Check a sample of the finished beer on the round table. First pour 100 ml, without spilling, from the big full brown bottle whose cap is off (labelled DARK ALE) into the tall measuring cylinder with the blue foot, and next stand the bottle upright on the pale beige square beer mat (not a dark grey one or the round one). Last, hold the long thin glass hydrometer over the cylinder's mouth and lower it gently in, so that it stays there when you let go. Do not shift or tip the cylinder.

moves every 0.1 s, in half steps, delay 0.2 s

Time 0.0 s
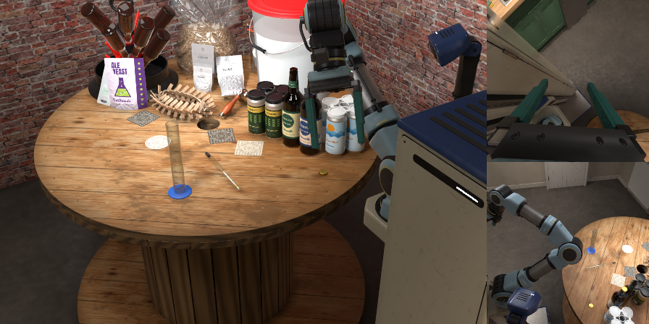C534 R544659501507581442408527527080e554649615

hold
R498500501500502500500
R492502506502506499500
R480506511503514497500
R468512518505522497500
R460518524507528496500
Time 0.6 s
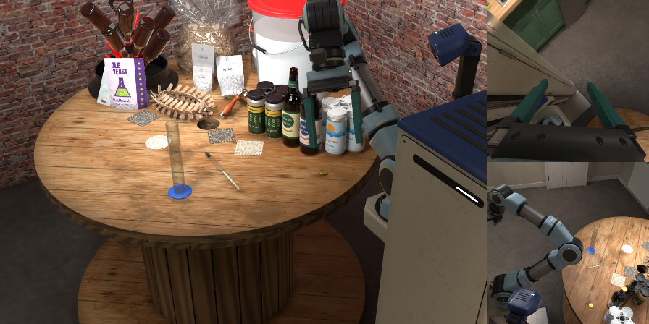C534 R542660502506582443409527531080e555649616

R455522529510532492500
R449526534511534491500e543482503
R449530536511534491500
R450532538513536491500
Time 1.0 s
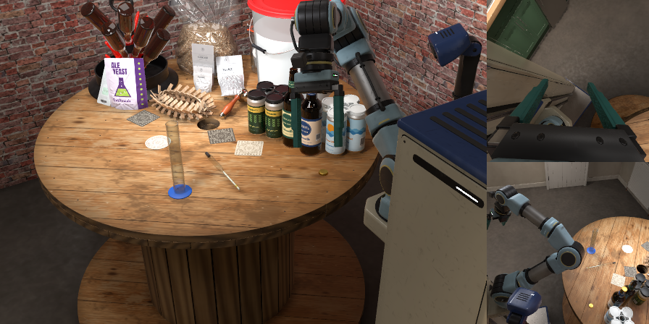C534 R533664507498585447419529551080e561647617

R452534539513534491500
R455534542513534491500
R455536544513534489500e530476488
R457536544513534489500e528472483
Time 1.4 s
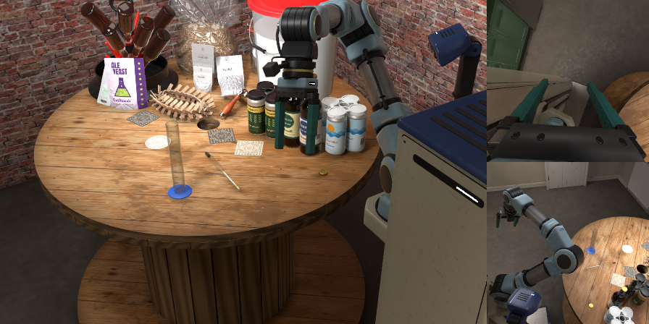C534 R522672516492590456437529572080e569643617

R459536545513534489500e521474483
R462536548513534489500e519476483
R463534550513534489500e515476481
R462534554513534491500e514478481
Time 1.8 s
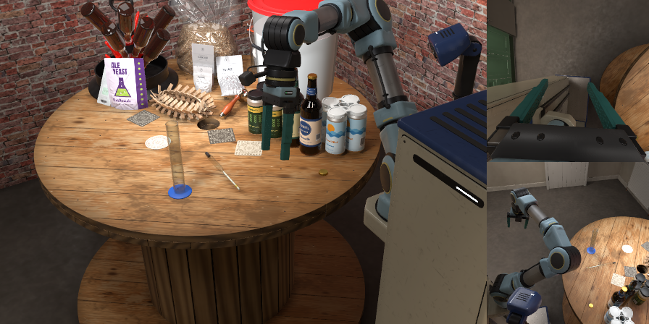C534 R513680525490594468461526588080e574638614

R464534554513534491500e512478478
R468532556513534491500e511476476
R469530558513534491500
R473530561513534491500
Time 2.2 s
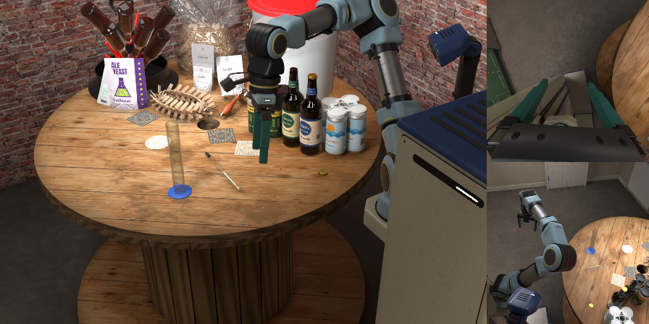C534 R505688537491597479487520597080e577634610

R474528563512534493500
R476526566512534493500
R478524566512536493500
R481522567514536495500
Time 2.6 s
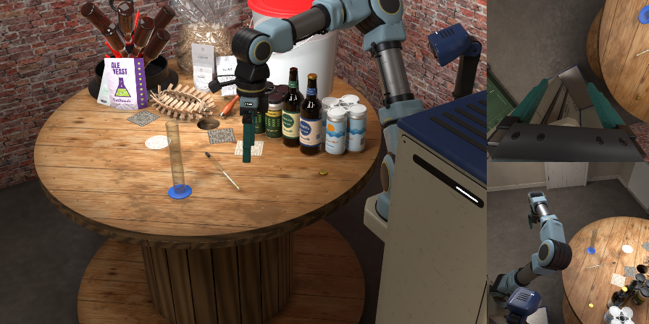C534 R499694551494599490513511598080e578630606

R483522570514534495476
R484520572512534495500
R488516573513536497500
R493514577513536497500
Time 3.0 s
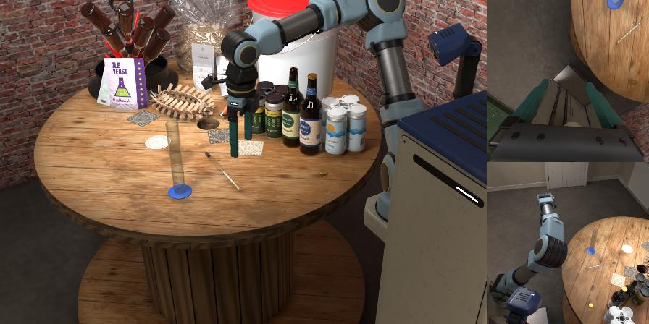C534 R494700566497600500539501592072e578626602

R495512578513534499500
R497510580513534499500
R497508580513536499500
R500508583515536500500
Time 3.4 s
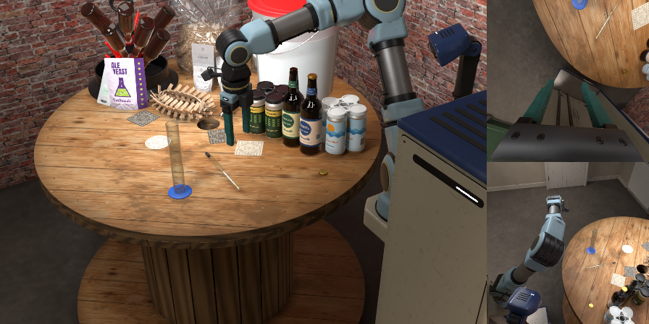C534 R493703583500600509562493578056e578624599

R504506584515534500500
R510504586516534502500
R511502588516536502500
R515500589516536502500
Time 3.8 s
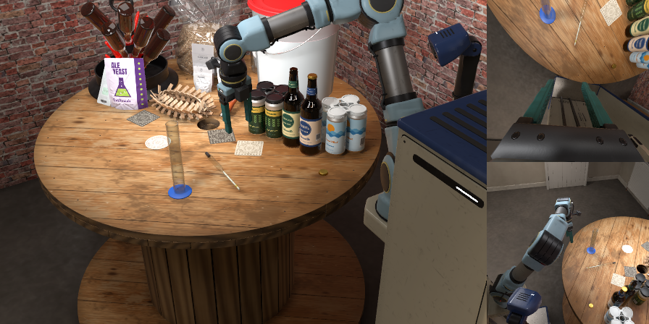C534 R493705601505598518580486558056e577623597

R515500589516534502500
R519500590515534504500
R523498591517534505500
R526496592518532503500e502506507
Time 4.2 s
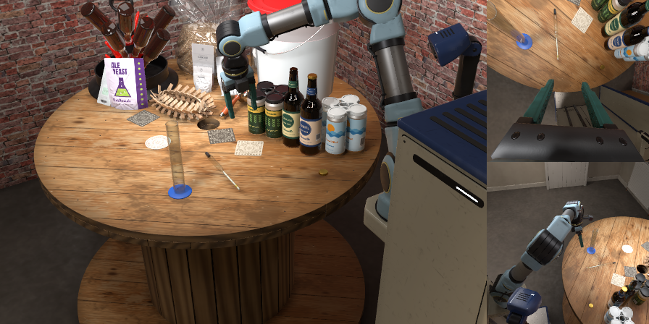C534 R496705621509596527593482532056e577623596

R528496593518532503500e501508511
R533496592517534505500e501506511
R533496590519534505500e499506510
R539496594520532503500e499510512
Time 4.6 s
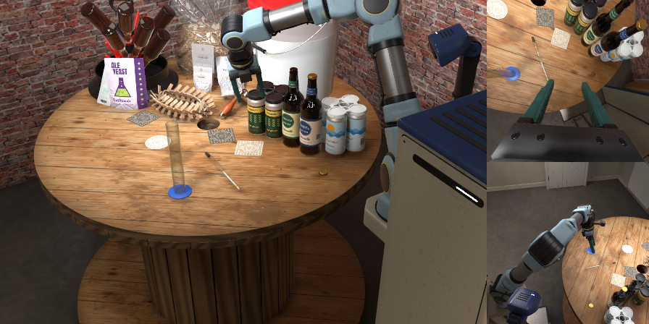C534 R501705641514592536598483506056e577624598

R541496592520532503500e498510514
R545494593519532505500e500512516
R547496592520532503500
R552498591520532503500
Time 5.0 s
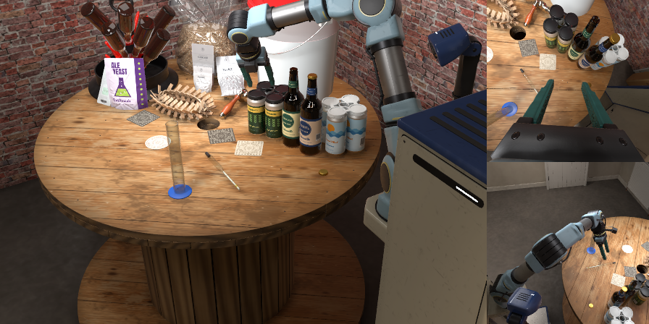C534 R510704661521587544597487479056e577626601

R554498592520532503500
R555498586520530503500e499520525
R552500576518526501500e501520525
R540500557514520502500e499516518
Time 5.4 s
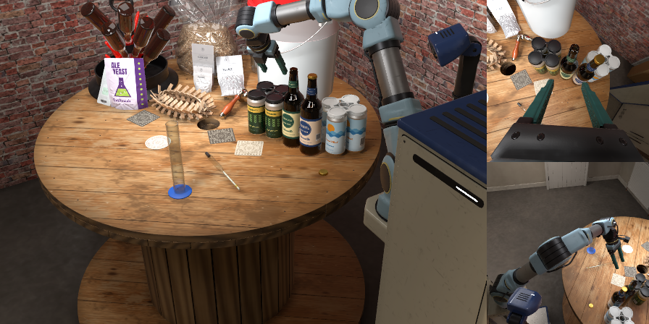C534 R521704682530581550589494455056e576629605

R526500534510512501500
R514498516506506500500
hold
hold
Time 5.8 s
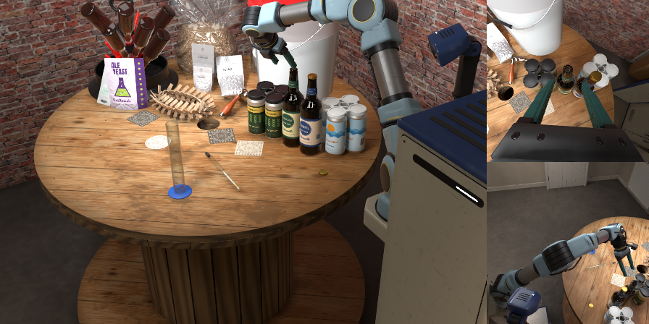C534 R528705692536577553582500443056e576633609

hold
R500498500
R502500501
R505506504
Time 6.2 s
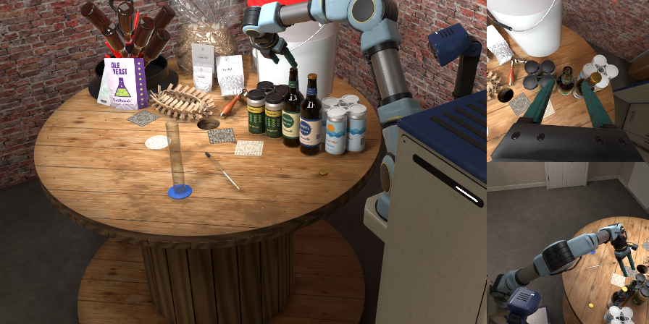C534 R528705693537577553582500443056e576633609

R508516510
R513532520
R519546528
R522552533
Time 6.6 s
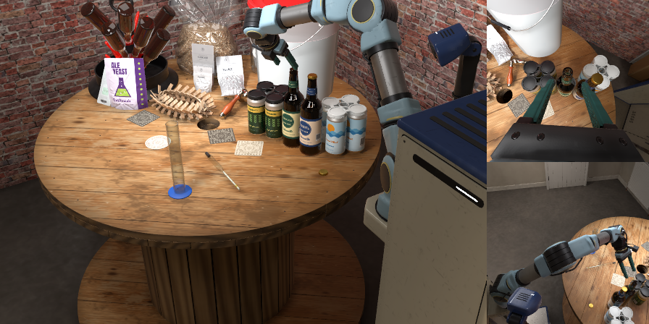C534 R529707695537577553582500443056e576634610

R522552533501500498500e506530531
R521548529
R518540526
R515530521
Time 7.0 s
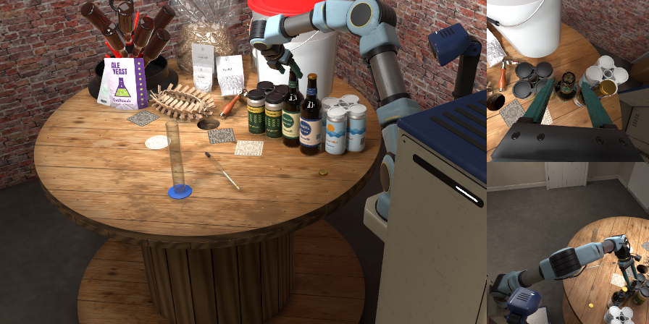C534 R534719702537576553582499443056e577639616

R514522516
R509514511
R505508505
hold
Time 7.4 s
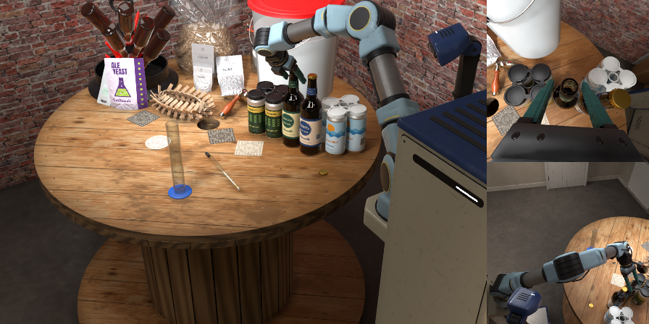C534 R537726706537576553582499443056e578643619

R502500501
R502498499500500500460
R502498499500500500460
R501498498500500500460
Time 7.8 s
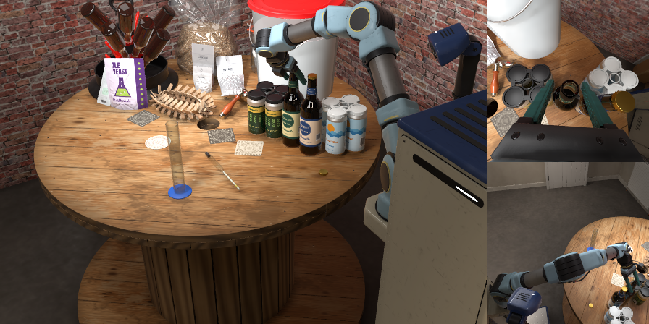C534 R537727707537576553582499443056e578644620

R500498500500500500460
R500498500500500500463
hold
hold
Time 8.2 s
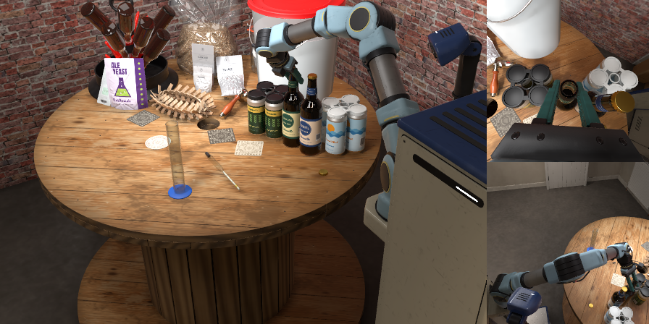C534 R537727707537576553582499443031e578644620

hold
hold
hold
R501496498
